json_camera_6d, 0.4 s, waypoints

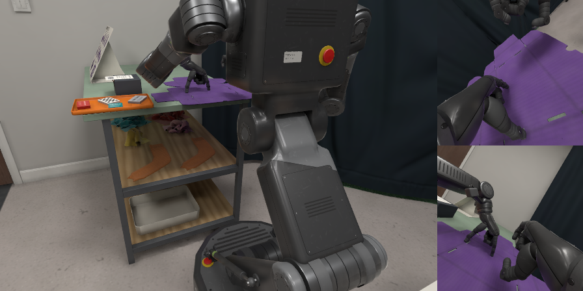R 25 -318 1145, -52 39 76, -34 -91 23, 29, tips 16 17 107, 16 77 107, 6 44 74, -10 40 66, -21 39 59. L -98 -270 1247, -2 89 46, -88 20 -43, 71, tips 15 13 122, 16 -103 125, 6 -43 74, -10 -40 66, -21 -39 60. Base. Camera 1148, 2 -90 -44
{"right": {"position": [0.025, -0.318, 1.145], "rotation": [-0.786, 0.141, -0.602, -0.341, -0.911, 0.231], "gripper": 0.029, "thumb": [0.016, 0.017, 0.107], "index": [0.016, 0.077, 0.107], "middle": [0.006, 0.044, 0.074], "ring": [-0.010, 0.040, 0.066], "little": [-0.021, 0.039, 0.059]}, "left": {"position": [-0.098, -0.270, 1.247], "rotation": [0.477, 0.409, -0.778, -0.878, 0.203, -0.433], "gripper": 0.071, "thumb": [0.015, 0.013, 0.122], "index": [0.016, -0.103, 0.125], "middle": [0.006, -0.043, 0.074], "ring": [-0.010, -0.040, 0.066], "little": [-0.021, -0.039, 0.060]}, "base": [0.000, 0.000, 0.000]}

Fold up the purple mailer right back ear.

{"right": {"position": [0.024, -0.373, 1.215], "rotation": [-0.745, 0.265, -0.612, -0.570, -0.728, 0.380], "gripper": 0.029, "thumb": [0.016, 0.016, 0.106], "index": [0.016, 0.077, 0.107], "middle": [0.006, 0.044, 0.074], "ring": [-0.010, 0.041, 0.067], "little": [-0.021, 0.039, 0.060]}, "left": {"position": [-0.100, -0.259, 1.250], "rotation": [0.477, 0.402, -0.782, -0.878, 0.193, -0.437], "gripper": 0.055, "thumb": [0.015, 0.007, 0.123], "index": [0.017, -0.091, 0.127], "middle": [0.006, -0.043, 0.074], "ring": [-0.010, -0.041, 0.065], "little": [-0.021, -0.039, 0.059]}, "base": [0.000, 0.000, 0.000]}
